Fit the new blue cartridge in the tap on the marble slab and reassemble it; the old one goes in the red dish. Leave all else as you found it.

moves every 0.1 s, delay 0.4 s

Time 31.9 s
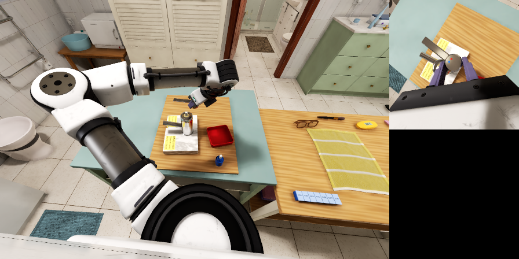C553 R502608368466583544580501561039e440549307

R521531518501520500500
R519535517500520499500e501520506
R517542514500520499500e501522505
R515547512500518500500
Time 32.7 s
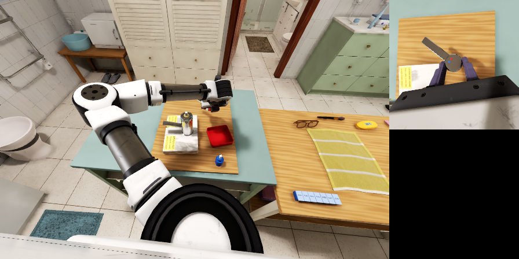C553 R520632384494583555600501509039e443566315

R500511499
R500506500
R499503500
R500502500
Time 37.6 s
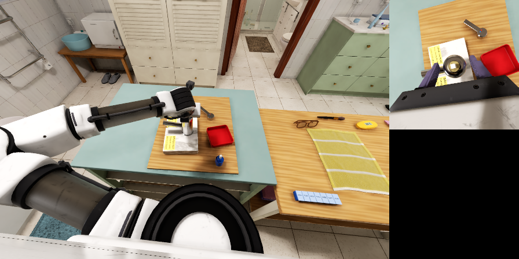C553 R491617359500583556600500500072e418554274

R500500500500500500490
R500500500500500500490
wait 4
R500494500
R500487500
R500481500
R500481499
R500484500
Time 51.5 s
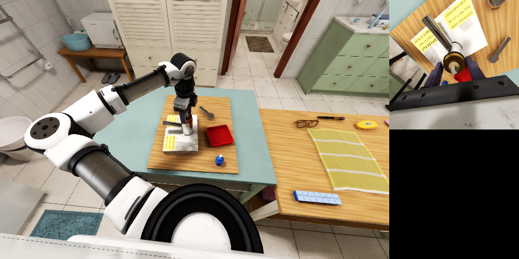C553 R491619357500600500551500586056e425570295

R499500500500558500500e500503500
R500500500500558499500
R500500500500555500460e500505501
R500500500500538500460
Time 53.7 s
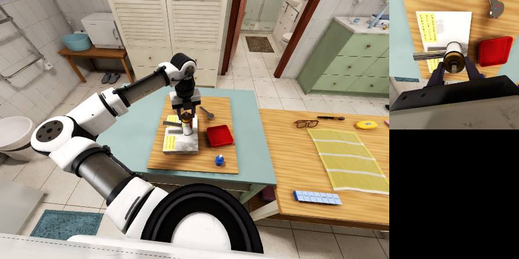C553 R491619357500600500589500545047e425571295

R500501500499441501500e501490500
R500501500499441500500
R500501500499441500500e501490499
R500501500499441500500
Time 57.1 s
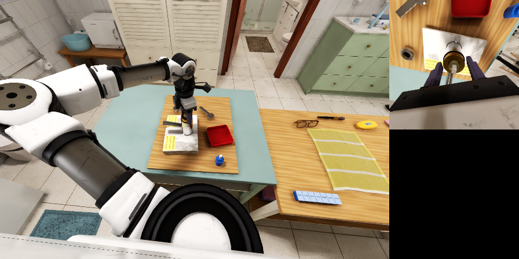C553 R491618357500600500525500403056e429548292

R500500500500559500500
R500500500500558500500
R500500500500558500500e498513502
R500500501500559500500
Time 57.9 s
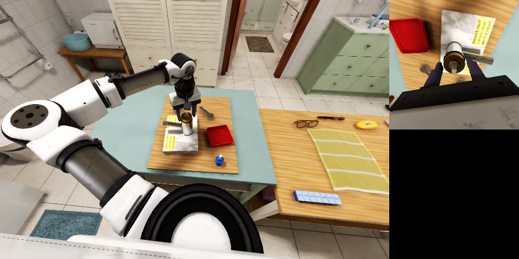C553 R491618357500600500402500482056e426559293

R500500500500559500500e499509501
R500500500500559499500
R500500500500559499500e499506500
R500500500500558500500
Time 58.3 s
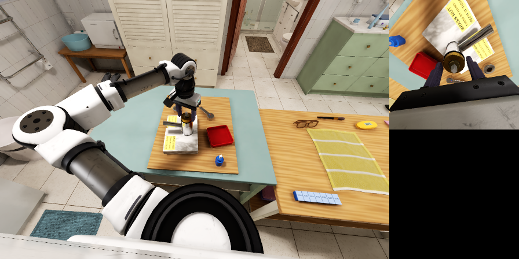C553 R491618357500600500421500561056e426563294

R500500500500558500500
R500500500500559500500e500509502
R499500500500559500500
R500500500500559500500e500505501
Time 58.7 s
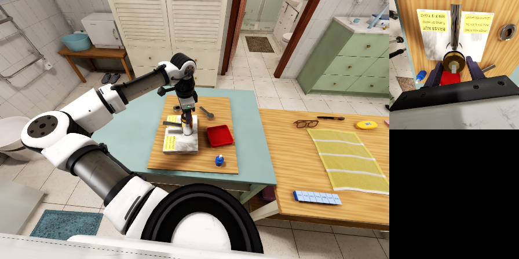C553 R491619357500600500491500600056e426566294

R501501500500559499500
R500500500500559500500e500503500
R500500500500558500500
R500500500500558500500e500503500
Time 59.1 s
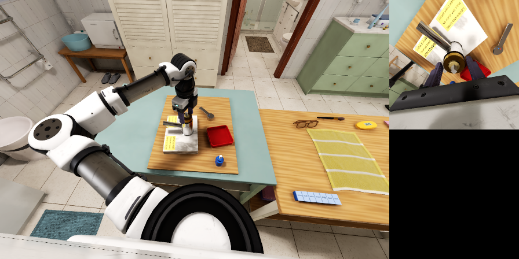C553 R491619357500600500567500574056e426571295

R500499500500559499500
R499500500500556499460e499504499
R500500500500538500460
R500501500500518500460
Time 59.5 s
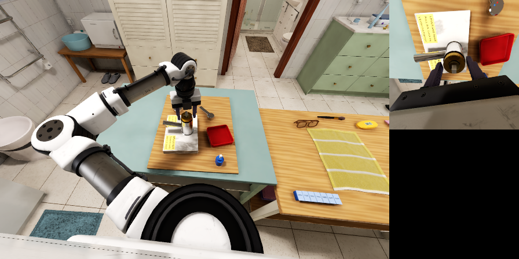C553 R491618356499600500600501501056e426571296

R500500500500505500460
R500500500500501500490
R500500500500500500490
R500500500500500500490
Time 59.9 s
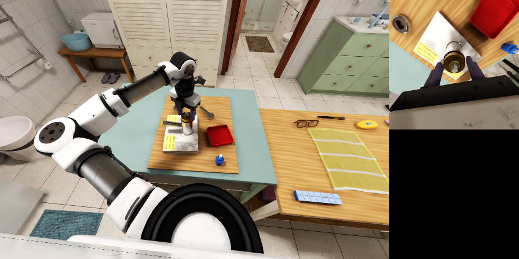C553 R491618357500600500580500440048e426573296

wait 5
R500500500500477500500
R500500500500454500500e500497500
R500500500500442500500
R500500500500441500500e500492499
R500500500500441500500
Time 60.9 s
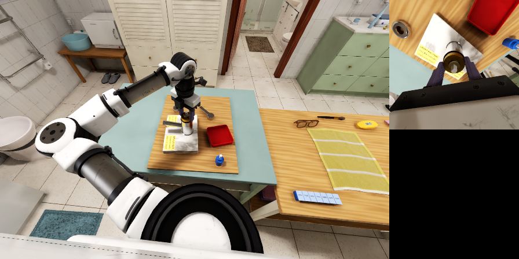C553 R491618356500600500580500440047e426573296

R500500500500441500500
R500500500500441501500e500494500
R500500500500441501500e500489499
R500500500500441500500
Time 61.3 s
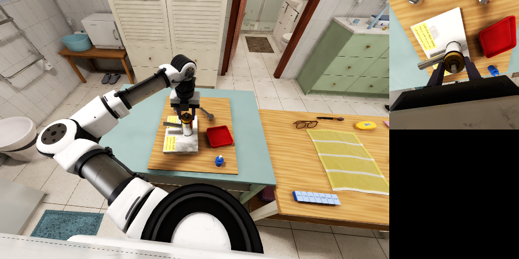C553 R491619357500600500599500516047e426571295

R500500500499441500500e501493500
R500500500499441500500
R500500500499441501500e501490500
R500500500499441501500
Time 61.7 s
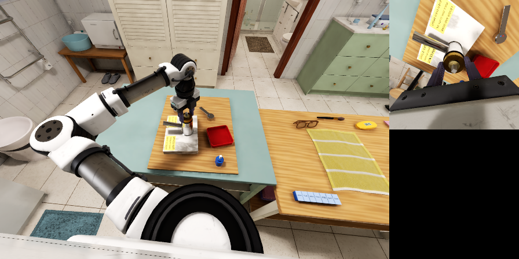C553 R491619357500600500555500583047e426569295

R500500500499441500500e501489499
R500500500499442500500
R500500500499442500500e501490499
R500500500500441500500
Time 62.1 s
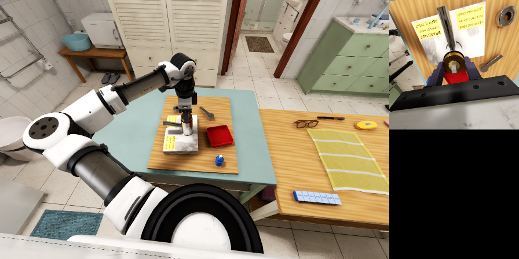C553 R491618357500600500476500597047e426566294

R500500500500441500500e501489498
R500500500500441500500
R500500500500441500500e502487498
R500500500500441500500
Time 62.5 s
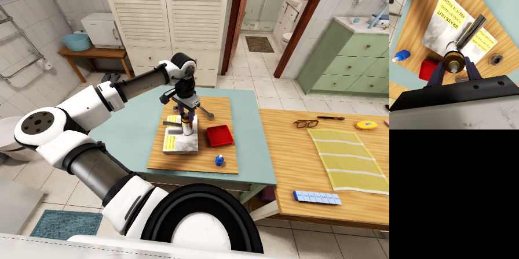C553 R491618357500600500413500548047e426562294

R500500500500441500500e502487498
R500501500500441500500
R500501500500441500500e504485499
R500501500499441500500
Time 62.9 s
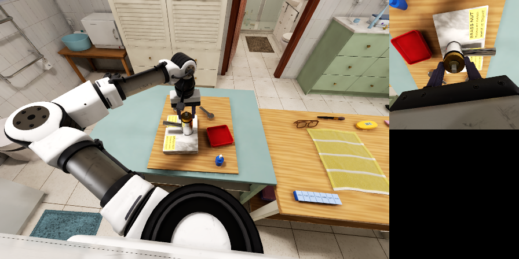C553 R491618357500600500405500468047e427557293

R500501500499441500500e505484499
R500501500500441500500
R500501500499445501510
R500501500499462501509e504489500
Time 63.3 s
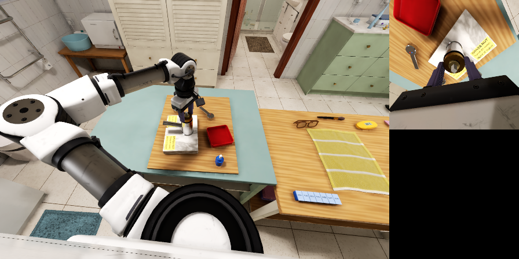C553 R491618357500600501460501409047e428551292

R500501500500482500500
R500501500500495500500
hold
R500500500
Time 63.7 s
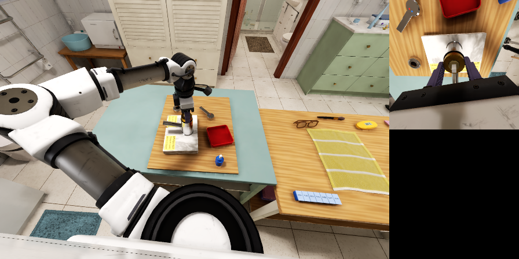C553 R491618357500600500536500407047e430546292

hold
hold
hold
R500500500500522500500
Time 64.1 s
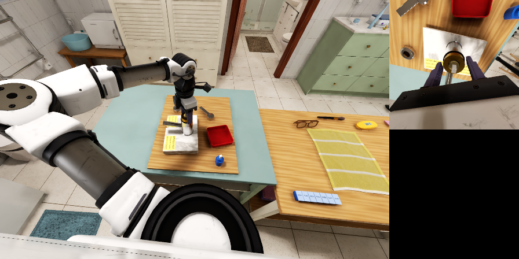C553 R491618356500600500544500410056e430545292

R500500500500544500500e496512501
R500500500500556499500
R500500500500557500500e496514502
R500500500500557500500
R501500500500557500500e497513502
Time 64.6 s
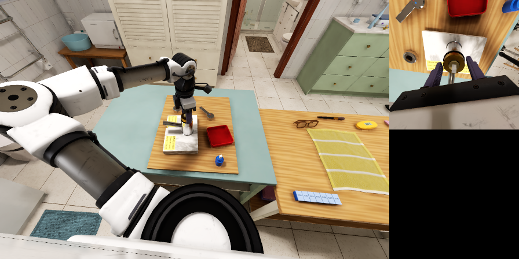C553 R491618356500600500516500401056e429548292

R500500500500557500500
R500500500500557500500e498512502
R500500500500557500500
R500500500500557500500e499509502
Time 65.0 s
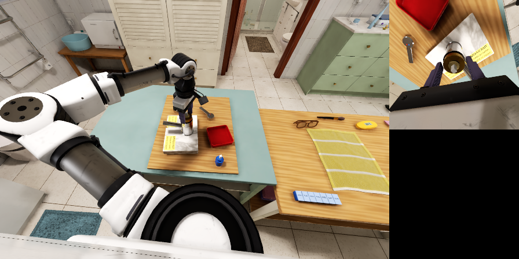C553 R491618356500600501440500420056e427554293

R500500500500556500500
R500500501500556500500e499510502
R500500500500557500500
R500500500500557500500e500508502
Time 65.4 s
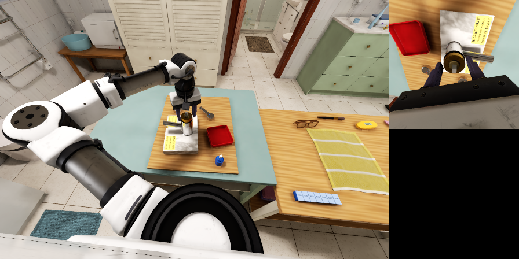C553 R491618356500600500401500487056e426559293

R500500500500557500500
R500500500500557500500e500506501
R500501500500557500500
R500500500500557500500e500506501
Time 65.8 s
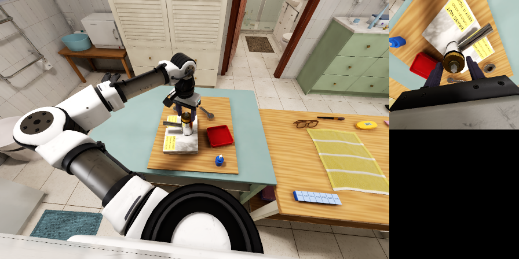C553 R491618356500600500421500562056e426564294

R500500500500557500500
R500500500500553500460
R500500500500536500460e500505501
R500500500500518500460
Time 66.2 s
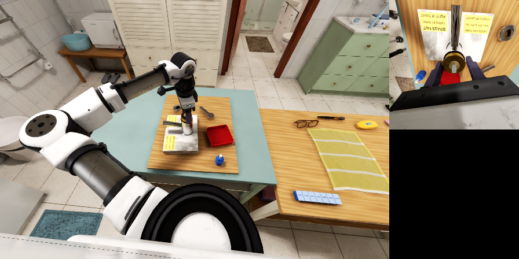C553 R491618356500600500490500599056e426566294

hold
hold
R500500500500500500460
R500500500500500500490
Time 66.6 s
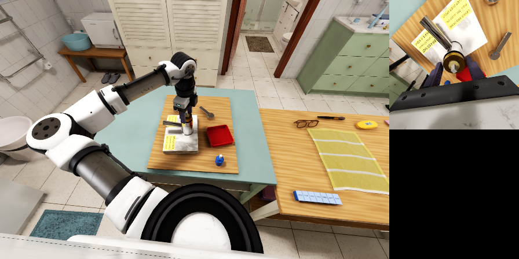C553 R491618356500600500542500591056e426568295

R500500500500500500490
R500500500500500500490
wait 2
R500500500500477500500
R500499500500455500500e500493499
R500499500500443500500
R500499500500443500500e500489498
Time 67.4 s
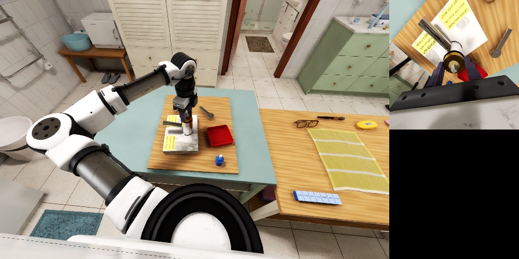C553 R491618356500600500543500590047e426569295

R500499500500443500500
R500499500500443500500e501490499
R500499500500442500500
R500499500500442501500e501487498
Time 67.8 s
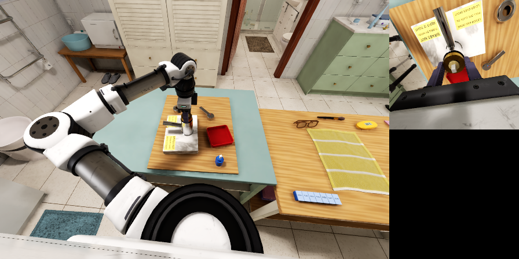C553 R491618356500600500484500599047e426566294

R500499500499443501500
R500498499500443500500e502487498
R500498499500443501500
R500498499500442501500e502485498
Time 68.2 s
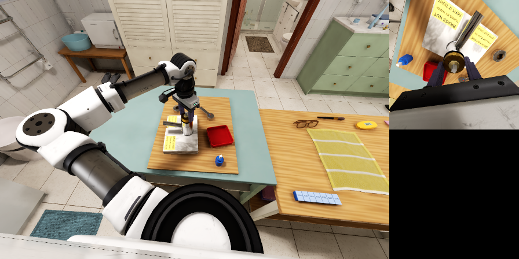C553 R491618357500600500418500557047e426563294

R500498499499442500500
R500498499499443501500
R500498499499443501500e504484499
R500498499500442501500
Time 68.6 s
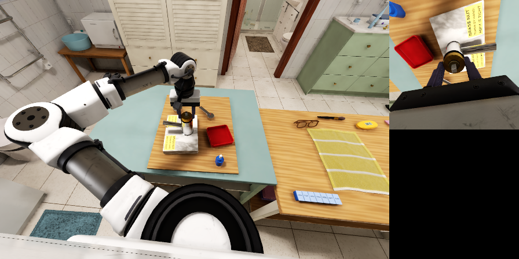C553 R491618356500600500402500481047e426557293

R500498499499442501500
R500498499499443500500e505484499
R500499500500443500500
R500499500500446500500
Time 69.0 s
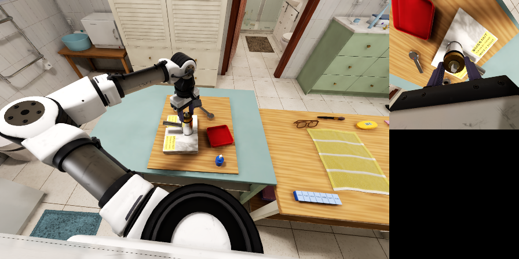C553 R491618356500600501446501416047e428552292

R500499500500465500500
R500500500500486500500
hold
R500500500
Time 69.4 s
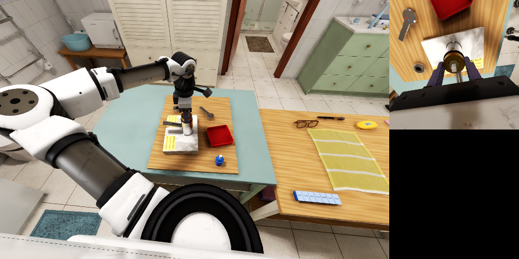C553 R491618356500600500524500403047e429546292

R500498500
R500489500e502493498
R500479500e503488496
R501475500
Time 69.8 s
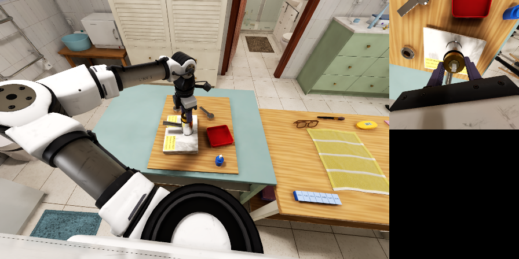C553 R491618356500600500544500410047e429546292

R503478502500501500500e501501502
R512489510500504500500e504514516
R523502518500507500500e512515528
R534514525500511500500
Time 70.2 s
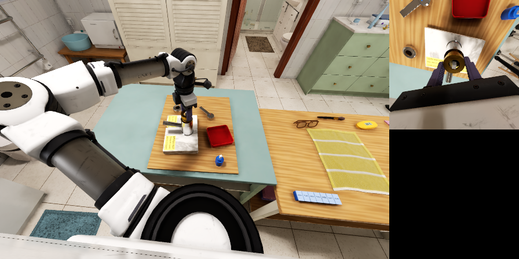C553 R491612356500600500544500410047e430542290

R540521529500514500500
R542525531500515500500
R542527531501515500500
R541528531501515500500e535519536
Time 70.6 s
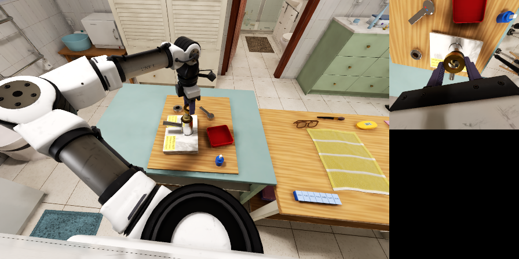C553 R497609361500600500538500407047e435547300

R541529530501515500500e537519533
R540531530501514499500e539520531
R539532530501513499500
R537534528501511500500
